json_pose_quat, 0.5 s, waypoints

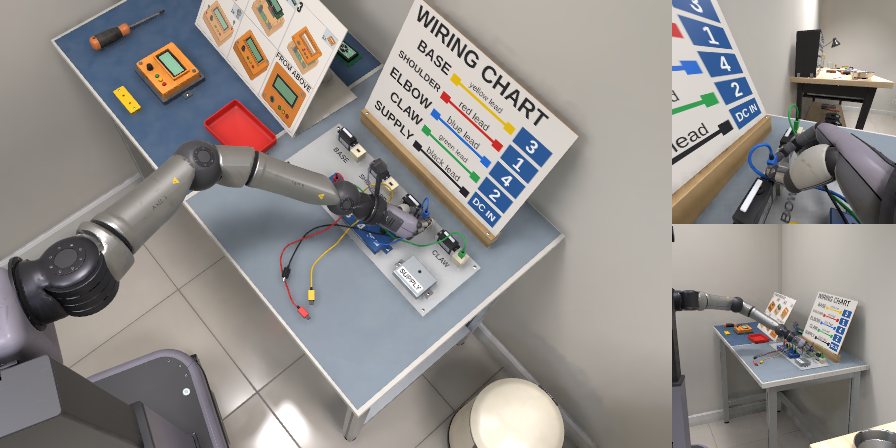R 71 -798 51, 18 -74 -65, -96 -28 6, 2, tips 14 28 104, 15 48 105, 6 38 53, -8 36 47. Base. Camera -394 -377 1286, 38 -18 -91, -38 -93 2
{"arm": {"position": [0.071, -0.798, 0.051], "rotation": [0.273, 0.735, -0.532, 0.320], "gripper": 0.002, "thumb": [0.014, 0.028, 0.104], "index": [0.015, 0.048, 0.105], "middle": [0.006, 0.038, 0.053], "ring": [-0.008, 0.036, 0.047]}, "base": [0.000, 0.000, 0.000]}

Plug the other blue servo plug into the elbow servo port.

{"arm": {"position": [0.071, -0.799, 0.044], "rotation": [0.271, 0.735, -0.534, 0.319], "gripper": 0.000, "thumb": [0.016, 0.051, 0.094], "index": [0.017, 0.027, 0.095], "ring": [-0.008, 0.036, 0.048]}}
